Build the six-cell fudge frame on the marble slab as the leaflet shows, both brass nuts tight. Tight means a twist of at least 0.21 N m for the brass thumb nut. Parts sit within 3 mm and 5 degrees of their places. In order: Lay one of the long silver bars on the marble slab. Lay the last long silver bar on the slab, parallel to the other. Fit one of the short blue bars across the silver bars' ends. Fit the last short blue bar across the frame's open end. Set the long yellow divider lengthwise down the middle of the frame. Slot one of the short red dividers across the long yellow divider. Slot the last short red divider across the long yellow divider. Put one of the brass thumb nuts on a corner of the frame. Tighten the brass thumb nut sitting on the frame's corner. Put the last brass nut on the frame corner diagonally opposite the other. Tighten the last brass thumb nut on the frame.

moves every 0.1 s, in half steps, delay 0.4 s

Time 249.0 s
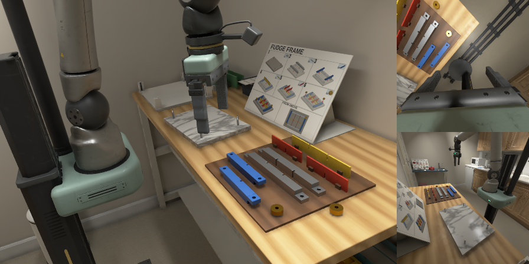C524 R499557392500600499463499407110e431471445

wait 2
Re504500506
hold
Re509502511
hold
Re510500514
hold
Re512502516
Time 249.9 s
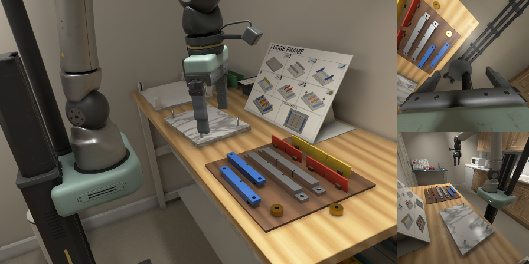C524 R500557392500600499463499407110e432471446

Re517504520
Re517504520
Re517504520
Re519504521
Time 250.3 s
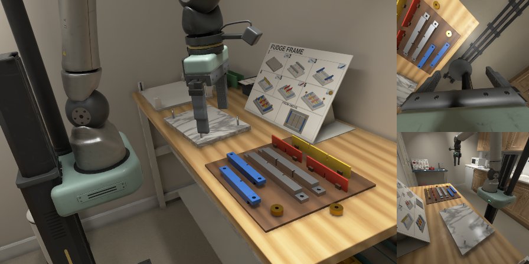C524 R500557392500600499463499407110e434471449

Re522506524
Re526508530
Re531510533
Re537514535
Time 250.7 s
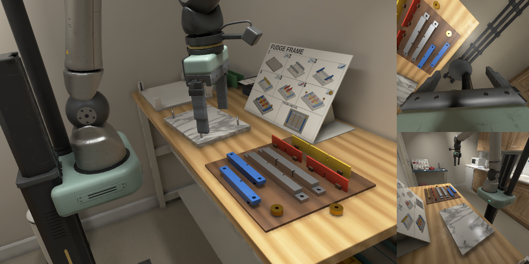C524 R499557392500600499463499407110e437472453

Re540518538
Re544522539
Re548526541
Re552530540
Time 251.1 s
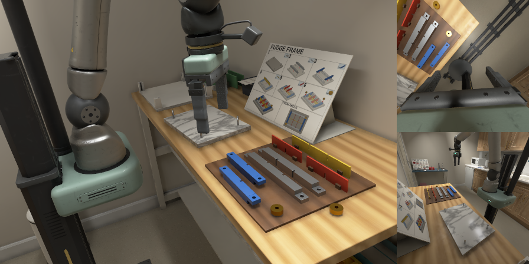C524 R499557392501600499463499407110e443474459

Re553534538
R503506505499502497460e541530534
R510514514498504493460e515516530
R517522525495506488460
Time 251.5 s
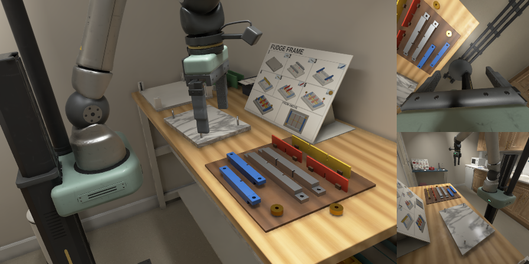C524 R499557392500600499463499407110e453478468

R523530533493510483461
R528532536490514478500
R529532535488516473500
R527532534486516470500
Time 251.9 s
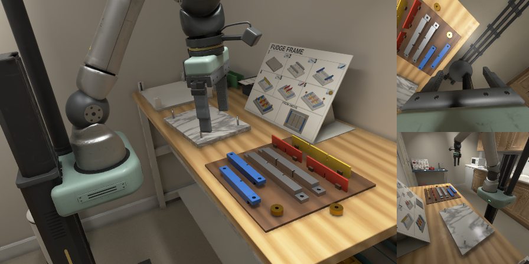C524 R501558393503600498462499408081e461484475

R527530532484516472500
R526528530483518474500
R524526529483518474500
R524524529481516473500
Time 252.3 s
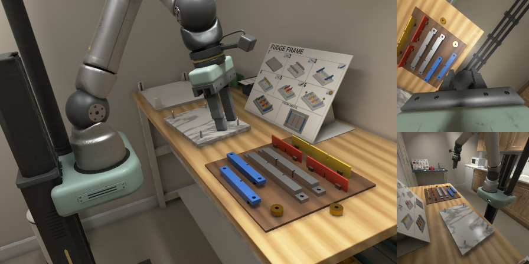C524 R507566401521597488452500413042e455485488

R523524526481516475500
R523524526481518475500
R523526526481518475500
R522526528480520477500
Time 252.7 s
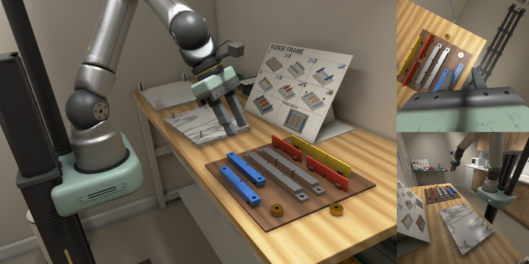C524 R513572407536590474441500419042e451487497

R522526530480522479500
R523530533478522482500
R522534535480524483500
R527544540483524486500e516524516
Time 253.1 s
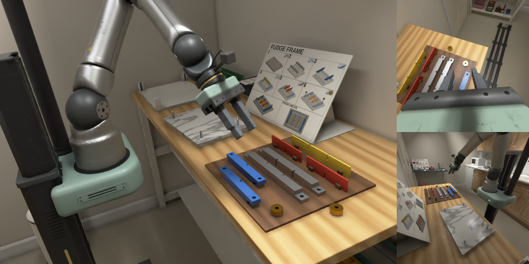C524 R518577413547576455431500428042e446490506

R530554550492526493500e530470453
R533560555497528497500e546474448
R531568559500526500500e558512477
R530572556500520500500
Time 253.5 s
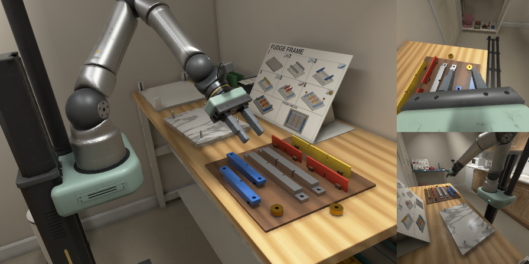C524 R523584420547560435419500441042e447503519

R526568542
R521560526502502501500
R514546509
R507532498
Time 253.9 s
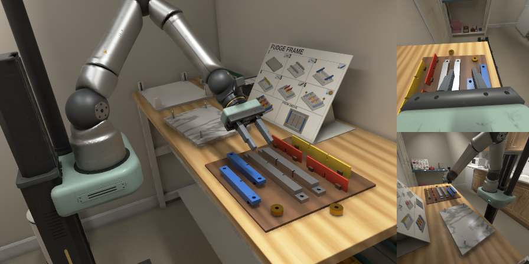C524 R531599433533556424408500460042e460504513

R503520499
R503510499
hold
R500500500
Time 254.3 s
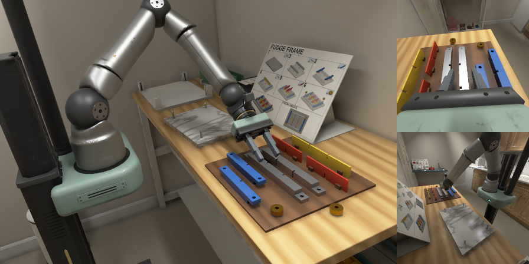C524 R535610438531556423407500463042e465511515

hold
hold
R502512492
R504524487
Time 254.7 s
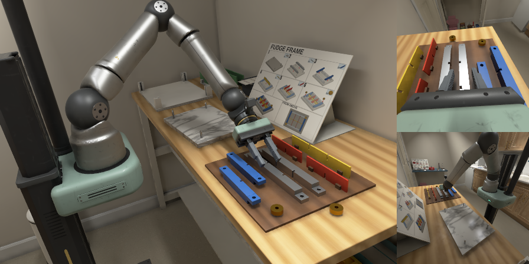C524 R536613437531556423407500463042e466514516

R505526485
R504522489
R502516492
R504510495
hold
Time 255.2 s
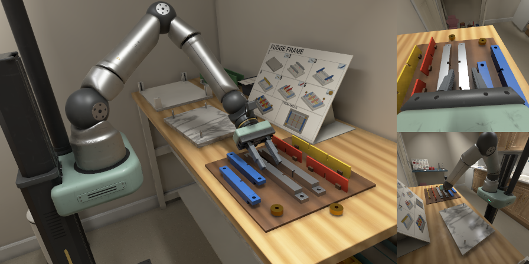C524 R536616436531556423407500463042e468517517

R501502498500500500460
R500500500500500500460
R500500500500500500460
hold
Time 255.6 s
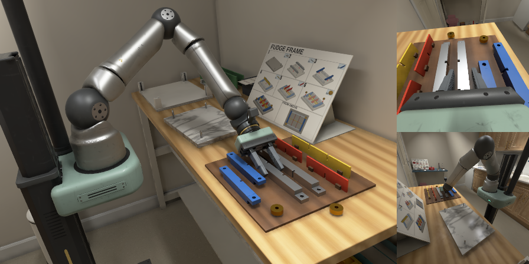C524 R537620434531556423407500463042e471521518

R500496500
R500476500
R499452504500498500500
R499434523500482500500
R502428545500466500500
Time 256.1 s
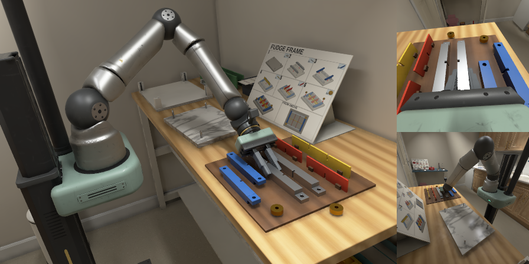C524 R537620434531556423407500463024e471521518

R499448554498460499500
R499474554498460499500
R499486556500460500500e410618610
R495486561500456500500e405650606
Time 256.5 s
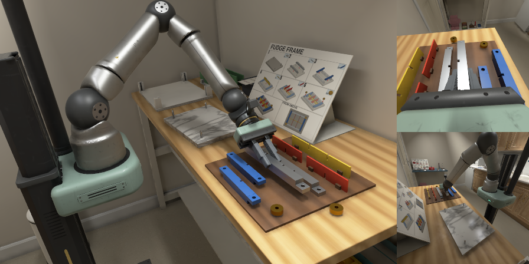C524 R537611436536557426410500457024e465513517

R495486580501444498500e406654581
R498486596501432498500e425636551
R494490603501426498500
R490494608503422499500
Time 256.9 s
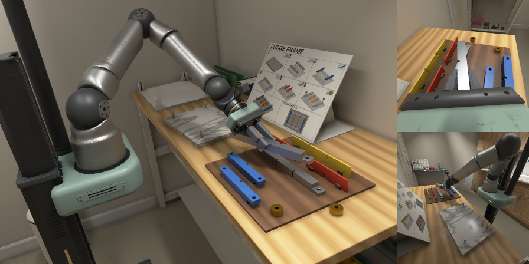C524 R537604448557557441427500431024e446524535

R486498609502422501500
R481500605502424501500
R476502606502422501500
R474502605502422501500e535496495
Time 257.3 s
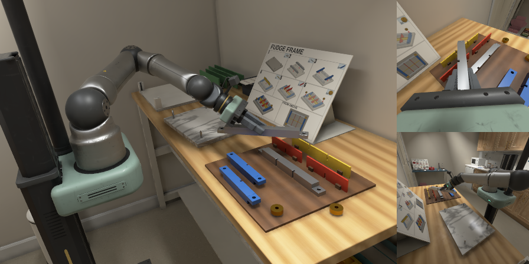C524 R536601471580557481477501403024e428556549

R471500602501422503500e542500493
R465500600501422503500e546470488
R464500598501422503500e546420481
R463500595501424503500e548394469
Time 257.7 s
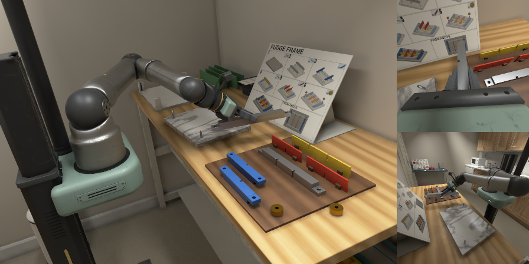C524 R533601493578557525529502404024e430558548

R459498594501422503500e546392462
R455500593501422503500e543400457
R456500591501422503500e543410453
R456500584501424503500e543424451
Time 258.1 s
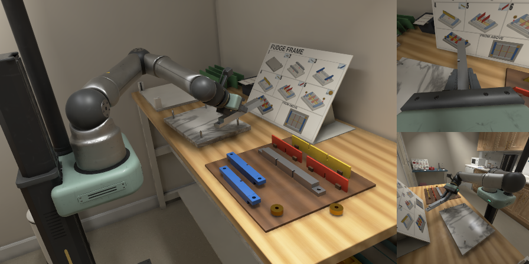C524 R526601516550559564578502438024e439551546

R459500573502430501500e542440455
R467502563502440501500e538458462
R476506549500454500500e532476473
R483508534500468500500e523488482
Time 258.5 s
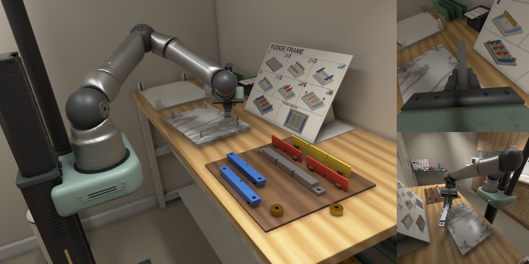C524 R516602537503559581600504493024e447530537

R490510518502482501500e515500492
R498512508e509508499
R499510502
R500504500501500498500
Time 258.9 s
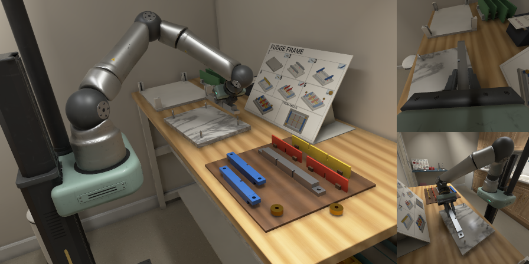C524 R509604551466559573592505538024e455522530

hold
hold
R500500500
R501504498499500502500
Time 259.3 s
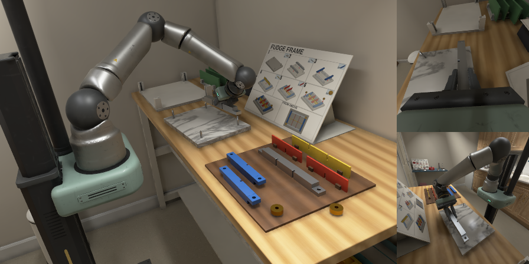C524 R507607554460559571589505545024e457523529

R503508497
R503508499
R500508500
R500510500
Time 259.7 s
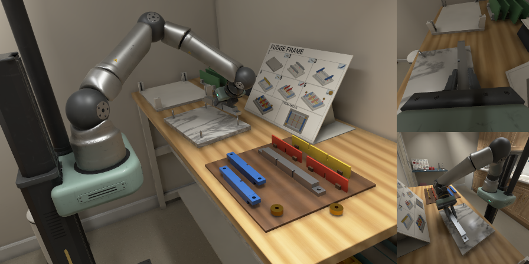C524 R508607554461559571589505546024e457523529

R500510500
R503510499
R502510501
R502510501
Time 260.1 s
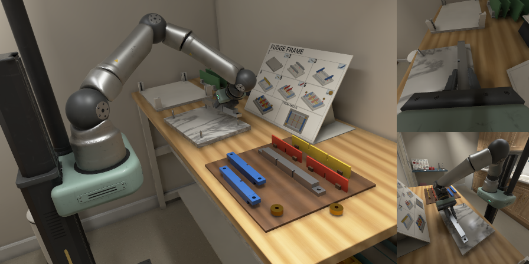C524 R508610554460559570589505546024e458524529

R502510501
R502510501503500499500
R504510501505500497500
R504510501507500498500
